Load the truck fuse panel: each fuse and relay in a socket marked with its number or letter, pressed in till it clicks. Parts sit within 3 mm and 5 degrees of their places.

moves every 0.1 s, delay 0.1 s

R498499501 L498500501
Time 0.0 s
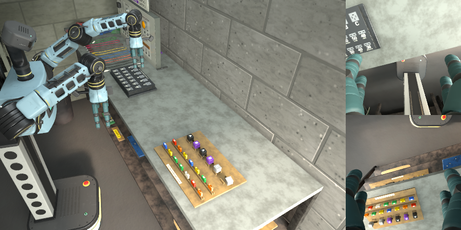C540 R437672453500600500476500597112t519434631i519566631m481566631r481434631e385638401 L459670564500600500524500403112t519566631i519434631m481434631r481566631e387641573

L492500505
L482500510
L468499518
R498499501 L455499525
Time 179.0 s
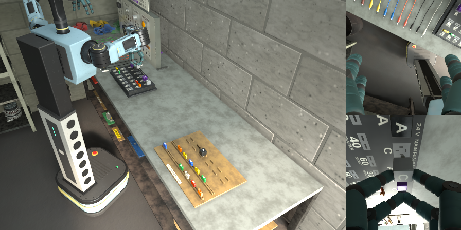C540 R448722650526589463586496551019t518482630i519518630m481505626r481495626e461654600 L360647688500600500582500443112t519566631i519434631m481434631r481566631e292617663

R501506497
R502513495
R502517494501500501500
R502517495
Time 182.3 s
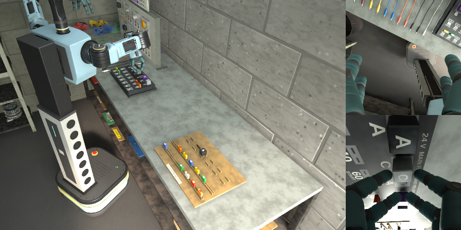C540 R449732648525590464586497551036t519473630i519526631m481516628r481484628e461658600 L360647688500600500582500443112t519566631i519434631m481434631r481566631e292618663

Rt500499501m500510502r500490502
R500496499m500506501
R500490499m500504501r500496501
R502482494
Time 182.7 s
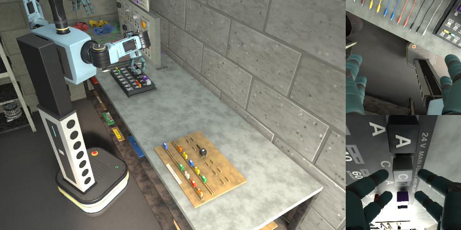C540 R449731648525590464586497551039t519472631i519527631m481526630r481474630e461658600 L360647688500600500582500443112t519566631i519434631m481434631r481566631e292618663

R506475486
R513475473
R521479459
R527487447e534486457
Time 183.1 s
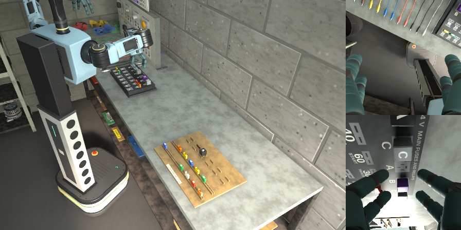C540 R452723642525590464586496552039t519472631i519527631m481527631r481473631e468653593 L360647688500600500582500443112t519566631i519434631m481434631r481566631e292618663

R531492440e535488448
R532497437e532490443
R532499436498500501500
R533500435
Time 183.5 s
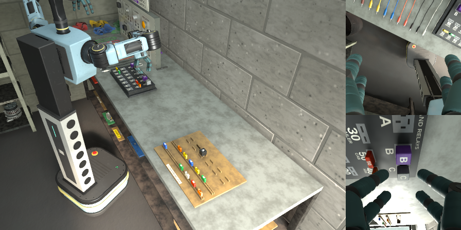C540 R463721622525590465586496552039t519472631i519527631m481527631r481473631e480650574 L360647688500600500582500443112t519566631i519434631m481434631r481566631e292617663

R533500435
R532501435
R532501436
R532500436
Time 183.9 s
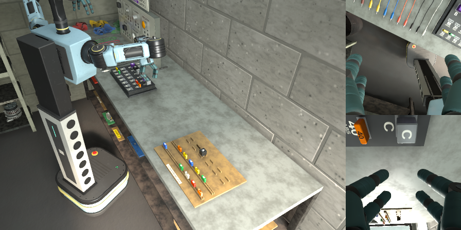C540 R474721601525590464585497552039t519472631i519527631m481527631r481473631e485651551 L360647688500600500582500443112t519566631i519434631m481434631r481566631e292617663

R532500436
R532500435
R532501435
R532501435498500499500
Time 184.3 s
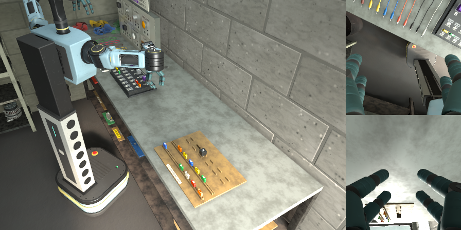C540 R486721580524590464586497552039t519472631i519527631m481527631r481473631e482655526 L360647688500600500582500443112t519566631i519434631m481434631r481566631e292617663

R532500436
R532500436
R532500436498499500500
R532500435
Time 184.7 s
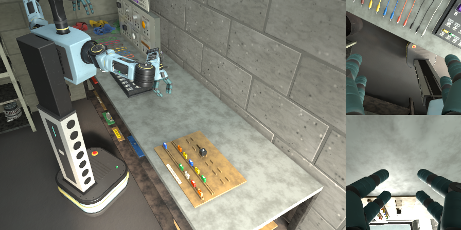C540 R497721559525590464585498552039t519472631i519527631m481527631r481473631e471662505 L360647687500600500582500443112t519566631i519434631m481434631r481566631e292617663

R532500434
R532500434e459510466
R532500434e463508473
R532500435e467508479
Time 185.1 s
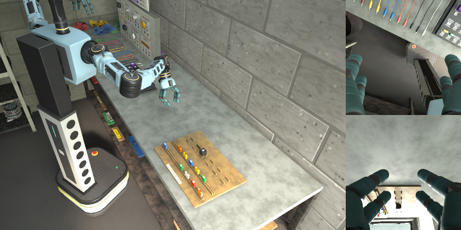C540 R508722538524590463585498553039t519472631i519527631m481527631r481473631e457665492 L360647687500600500582500443112t519566631i519434631m481434631r481566631e292617663

R532500435
R532500435
R532500435
R532500435498500499500e487499493
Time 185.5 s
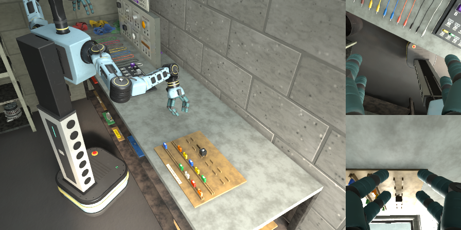C540 R519722517524590463585499552039t519472631i519527631m481527631r481473631e449666487 L360647687500600500582500443112t519566631i519434631m481434631r481566631e292617663

R532499435e492500496
R532499435e496500498
R532499435499499499500e500499500
R531499435e504500502
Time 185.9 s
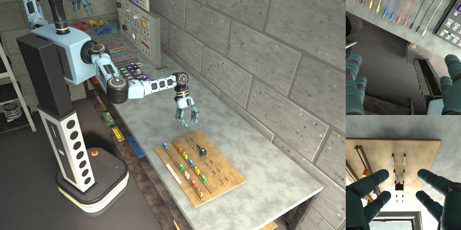C540 R530722496524589462585499553039t519472631i519527631m481527631r481473631e447666486 L360647687500600500582500443112t519566631i519434631m481434631r481566631e292617663

R531500436e510500505
R529502439e516501508
R527505445498500499500
R522510454
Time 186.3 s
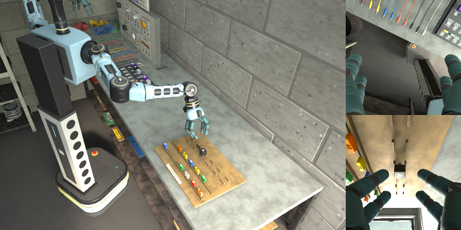C540 R541723476524590463585499553039t519472631i519527631m481527631r481473631e452666489 L360647687500600500582500443112t519566631i519434631m481434631r481566631e292617663

R517515464
R511517475
R506515485
R502511492
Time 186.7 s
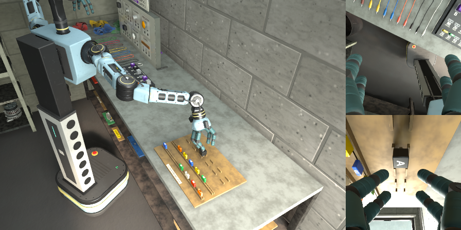C540 R546729467525589462585499553039t519472631i519527631m481527631r481473631e457666492 L360647687500600500582500443112t519566631i519434631m481434631r481566631e292617663

hold
hold
hold
hold
R497502498500502500500
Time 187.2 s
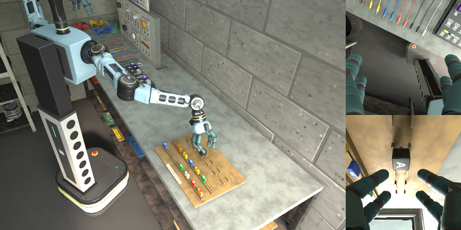C540 R546730466525589461585499553039t519472631i519527631m481527631r481473631e457666492 L360647687500600500582500443112t519566631i519434631m481434631r481566631e292617663

R496506498500505500500
R496510498
R497512499
R498511500
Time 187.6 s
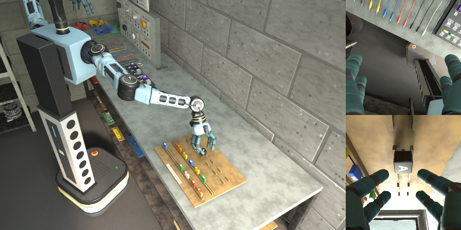C540 R545733465523589460587499549039t519472631i519527631m481527631r481473631e458667493 L360647687500600500582500443112t519566631i519434631m481434631r481566631e292617663

R499508500500500500500
R499505500
hold
hold
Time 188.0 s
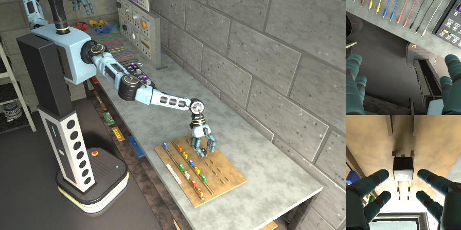C540 R546736466523589460587500549039t519472631i519527631m481527631r481473631e459667494 L360647687500600500582500443112t519566631i519434631m481434631r481566631e292617663

hold
Rt500506500i500495500m500495500r500506500
Rt500512500i500489500m500489500r500511500
Rt500506500i500495500m500495500r500505500
Rt500508497i500486496m500486496r500514496
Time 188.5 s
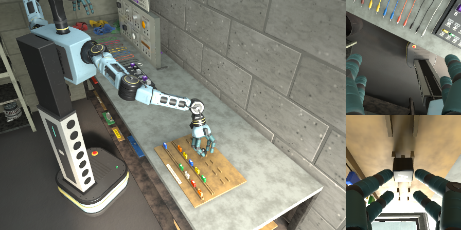C540 R546736466523589460587500549025t519480631i519521631m481520631r481480631e459667494 L360647687500600500582500443112t519566631i519434631m481434631r481566631e292617663

Rt500519491i500470486m500471486r500529486
Rt500529484i500457472m500459472r500541472
Rt500530483i500456469m500466474r500534474
Rt500530484i500456470m500471478r500529478
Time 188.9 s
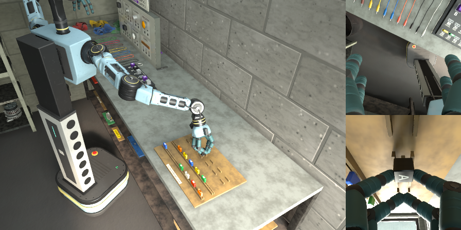C540 R546736466523589460587500549020t519483629i519519630m481505625r481495625e459667494 L360647687500600500582500443112t519566631i519434631m481434631r481566631e292617663

Rt500529485m500472479r500528479
Rm500472480
R498498500t500528485i500457471m500473480r500528480
R498494500
R498488499
R499480499t500527486i500458472m500474481r500527480
